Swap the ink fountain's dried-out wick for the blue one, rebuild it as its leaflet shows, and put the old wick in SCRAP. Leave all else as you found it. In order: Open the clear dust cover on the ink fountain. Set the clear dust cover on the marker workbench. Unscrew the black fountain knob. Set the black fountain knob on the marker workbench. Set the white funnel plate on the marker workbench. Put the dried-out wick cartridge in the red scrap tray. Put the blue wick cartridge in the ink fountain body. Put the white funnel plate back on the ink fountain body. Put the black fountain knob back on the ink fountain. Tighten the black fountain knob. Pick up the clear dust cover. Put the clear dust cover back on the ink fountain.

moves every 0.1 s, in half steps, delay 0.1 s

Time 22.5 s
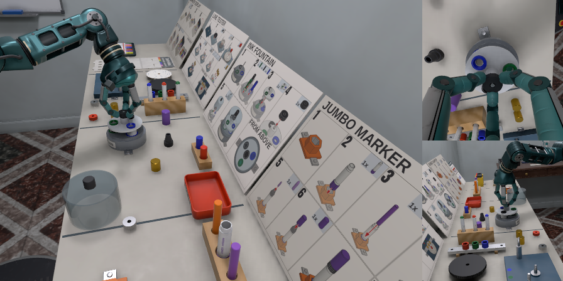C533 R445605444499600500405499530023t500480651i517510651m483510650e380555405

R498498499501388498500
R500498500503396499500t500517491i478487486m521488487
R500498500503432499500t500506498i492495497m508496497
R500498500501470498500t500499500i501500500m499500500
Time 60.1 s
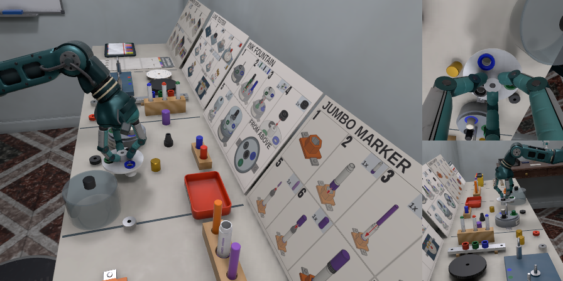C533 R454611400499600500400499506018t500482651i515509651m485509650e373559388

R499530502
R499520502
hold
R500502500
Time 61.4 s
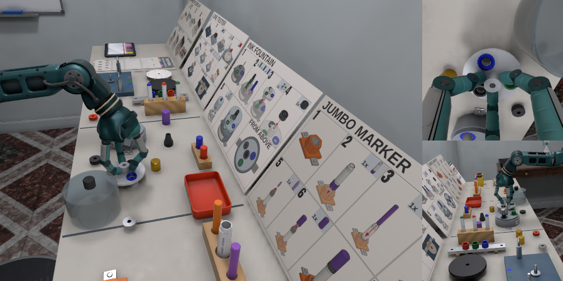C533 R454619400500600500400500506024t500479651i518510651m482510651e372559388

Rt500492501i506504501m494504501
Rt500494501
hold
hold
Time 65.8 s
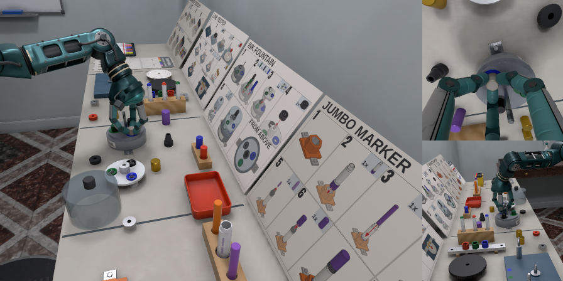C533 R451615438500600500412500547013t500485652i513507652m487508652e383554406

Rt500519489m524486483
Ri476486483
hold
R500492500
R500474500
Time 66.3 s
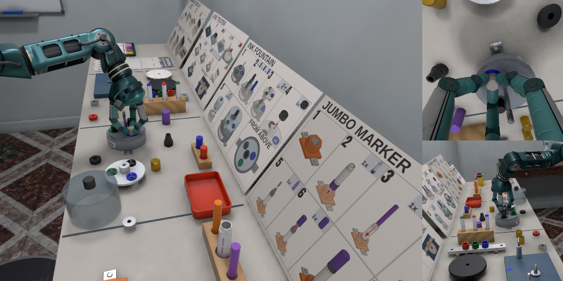C533 R451614438500600500412500547013t500485651i513507652m487508652e383554406

R500454500
R500436500
R504436493
R516446484
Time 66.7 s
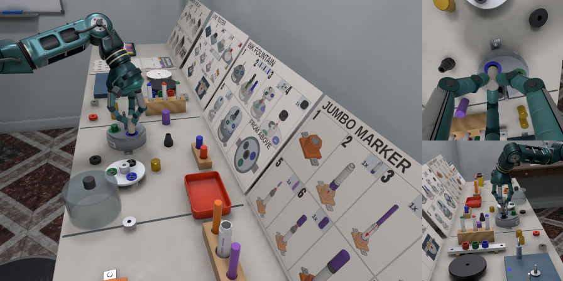C533 R451602438501600500412501547013t500485651i513507652m487508652e384554406

R534466467
R554488447
R570504431
R574508425
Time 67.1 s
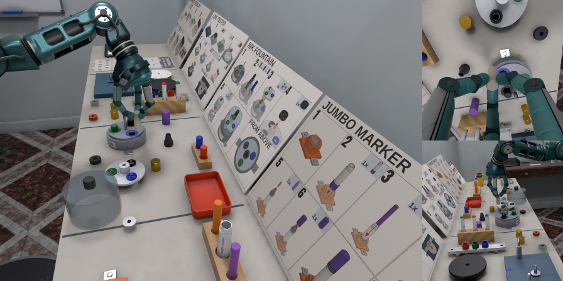C533 R461599428500600500412500547013t500485651i513507652m487508652e390552403

R575506423
R575506423
R577506424
R577506424
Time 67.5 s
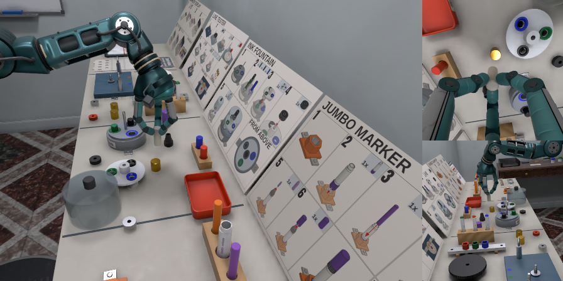C533 R478600411500600500412500547013t500485651i513507652m487508652e400548399

R577506421
R577508421
R572508428
R565506435
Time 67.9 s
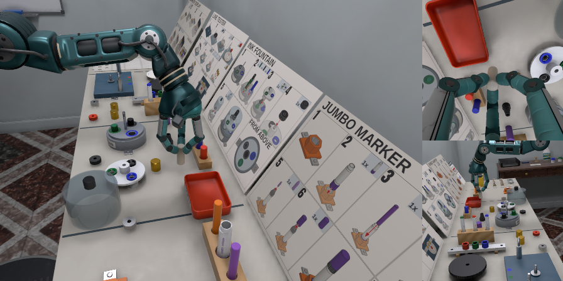C533 R494602394499600500412499547013t500485651i513507652m487508652e414539393

R550504449
R534502467
R518500483
hold
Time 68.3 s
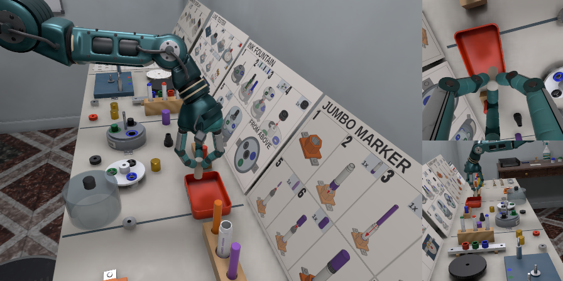C533 R502603386500600500412500547013t500485651i513507652m487508652e422531390

hold
hold
hold
R500502500
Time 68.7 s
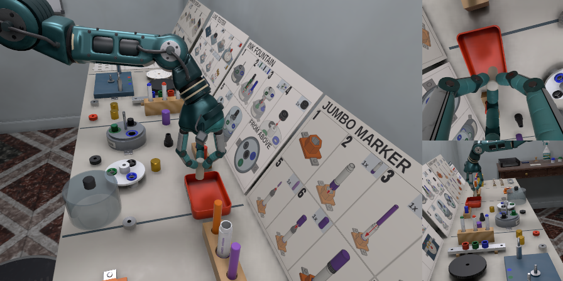C533 R502603386500600500412500547013t500485651i513507652m487508652e422531390

R500510500e501510498
R500526500e501526498
R500542500e503536499
R502548501e504538501
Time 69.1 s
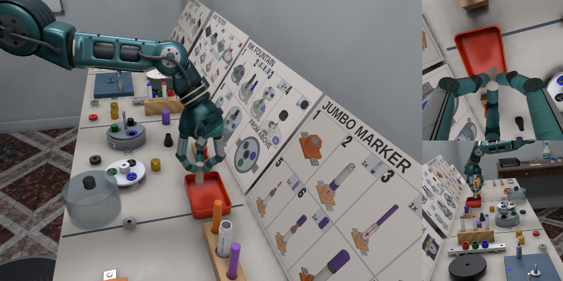C533 R502607386500600500412500547013t500485651i513507652m487508652e422533390

R502546501e503538499
R500538500e500542500
R500522500e496540499
hold
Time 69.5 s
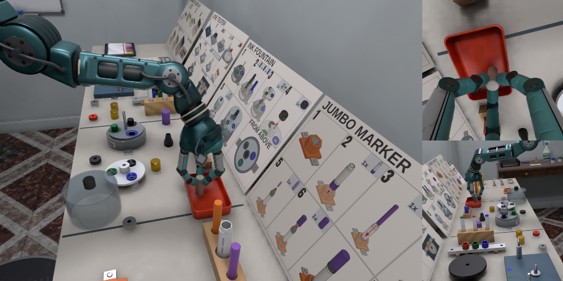C533 R503616386500600500412500547013t500485651i513507652m487508652e423542390

hold
hold
hold
hold
Rt500510495i487492493m513492493
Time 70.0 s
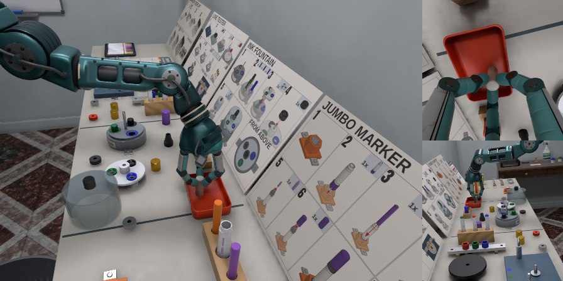C533 R503616386500600500412500547016t500484652i514508652m486508652e422545390

Rt500499500i499500500m501500500
Ri501500500m499500500
Rt500499500i501501500m499501500
Rt500499499i501501499m499501499
Rt500498500i502501500m498501500
Rt500492500i507504500m493504500
hold
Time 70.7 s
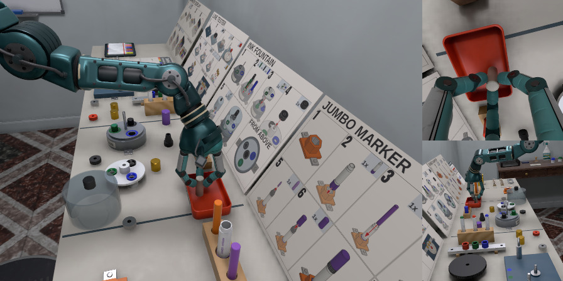C533 R502616386500600500412500547019t500482651i515509652m484509652e422545390

hold
hold
Rt500500501
Rt500500501
hold
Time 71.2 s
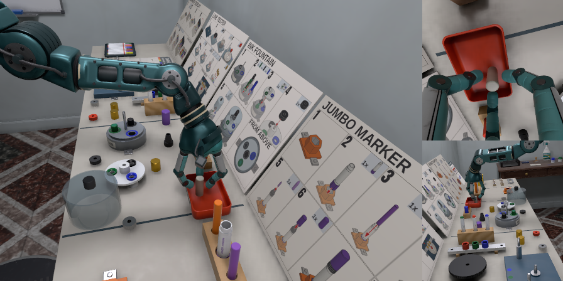C533 R503616386500600500412500547034t500475653i522512652m478513652e422545390

hold
R500484500
R500468500
R500456507500496500500
R499452519500494500500
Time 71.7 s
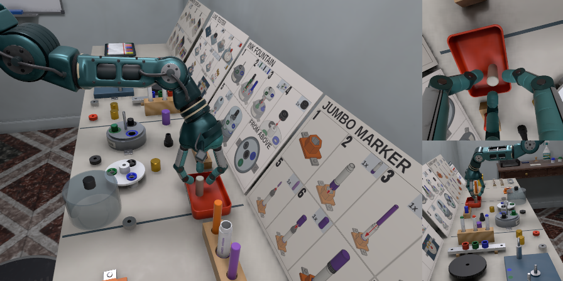C533 R503610387500600500411500546034t500475653i522513652m478513652e421546390

R499464545502488501500
R498484571501480503500
R501496592499474502500
R500500601500470500500
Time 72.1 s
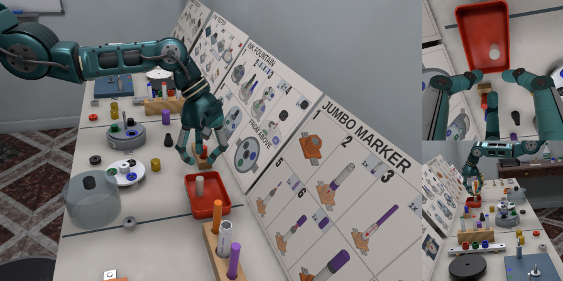C533 R502606398500600500407500536034t500475653i522513652m478513652e421546393

R501500604501470498500
R501500599500472500500
R499500588500474500500
R499500574501478498500
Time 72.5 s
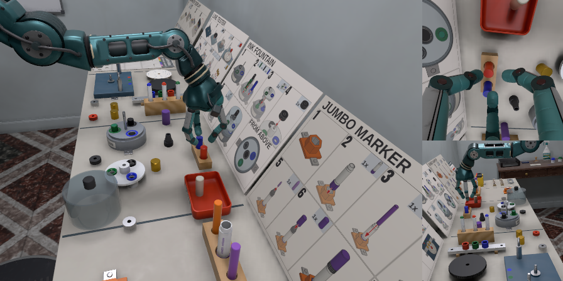C533 R503606419500600500401500515034t500475653i522513652m478513652e422543403

R499500552503484499500
R501498532502490501500
R500500514
hold
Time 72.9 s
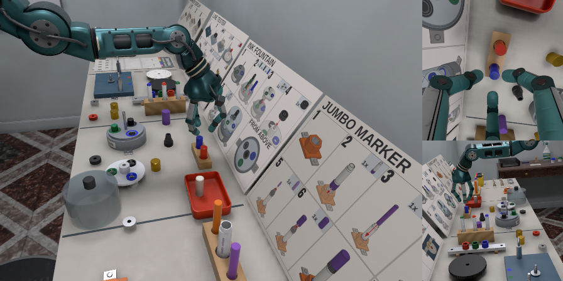C533 R502606430500600500400500505034t500475653i522513652m478513652e423539408

hold
hold
R496514499
R492528502
R492536502
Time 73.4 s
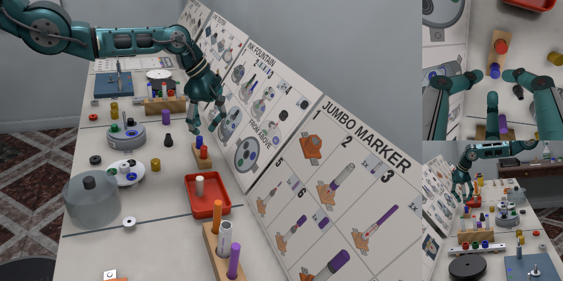C533 R502608430500600500400499505034t500475653i522513652m478513652e423539408

R496534502
R499526502
R500518500
R500510500
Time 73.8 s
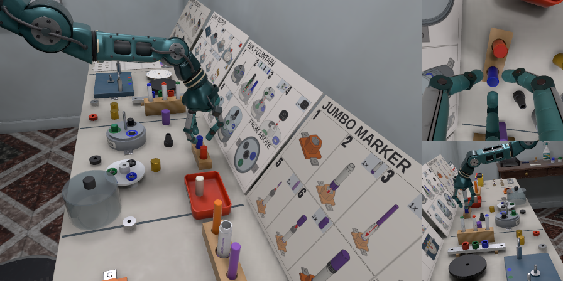C533 R501614430500600500400500505034t500475653i522513652m478513652e424538409

hold
R500500500
Rt500503500i498499501m502499501
Rt500509500i493496501m506496501
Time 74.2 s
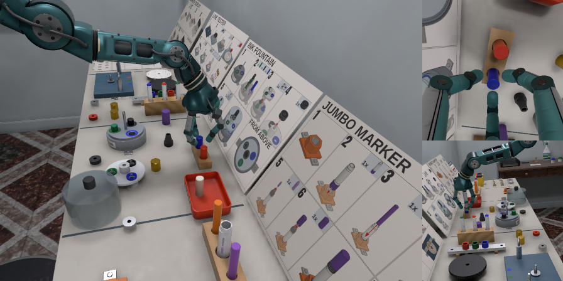C533 R501615430500600500400500505033t500475653i522512652m478513652e424537409

Rt500512500i490494500m510494500
Rt500503499i496498498m504498498
Rt500509496i487493494m512493494
Rt500516491i479488487m521488487
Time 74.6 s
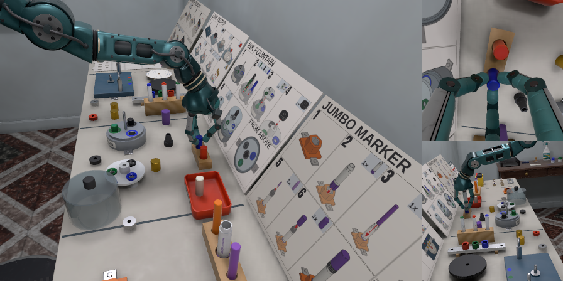C533 R501615430500600500400500505016t500484652i514508652m485509651e424537409

Rt500521489i474485482m526485483
hold
hold
R500496500
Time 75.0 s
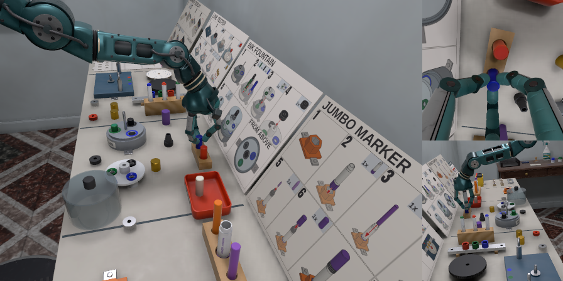C533 R501615430500600500400500505013t500486651i513508651m486508651e424537409

R500482500e496488499
R498464499e496474499
R500452500e494466498
R498454499e494468498
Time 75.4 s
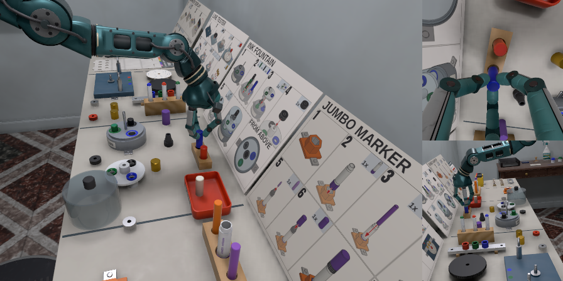C533 R501608430500600500400500505013t500486651i513508651m486508651e424533409

R498460499e496466499
R500468500500500500500e502458501
R500484500e506458502
hold
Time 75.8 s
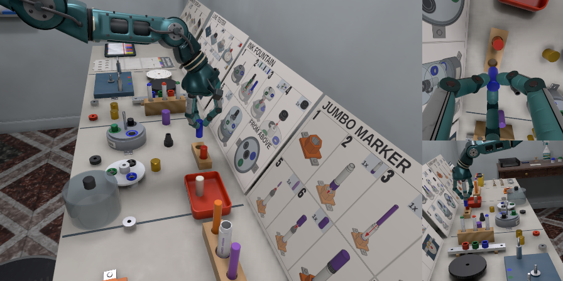C533 R501601430500600500400500505013t500486651i513508651m486508651e423527409

R500500500
hold
hold
R494486501
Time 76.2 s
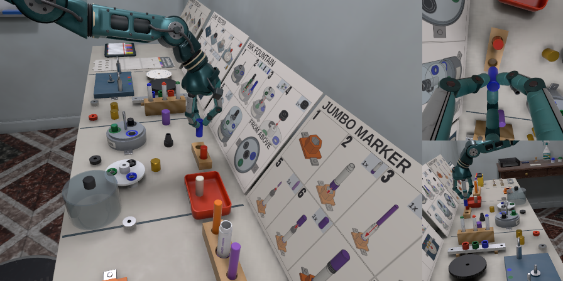C533 R501602430500600500400500505013t500486651i513508651m486508651e424524409

R484476502500504500500
R456480509500512500500
R426490513500518500500
R401496516500524500500
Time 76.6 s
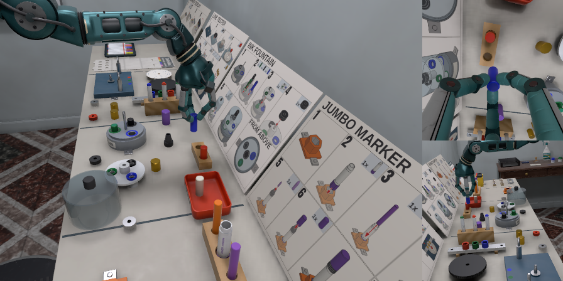C533 R495598431500600501401500511013t500486651i513508651m486508651e418531408

R390498518499528502500
R386500520499528502500
R386500520499528502500
R392500517499528502500
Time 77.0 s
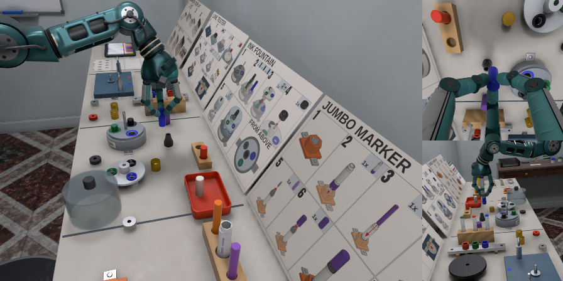C533 R468597436501600500405501532013t500486651i513508651m486508651e395549407

R401504516499526502500
R423518514501520503500
R450534510501514503500
R476538503
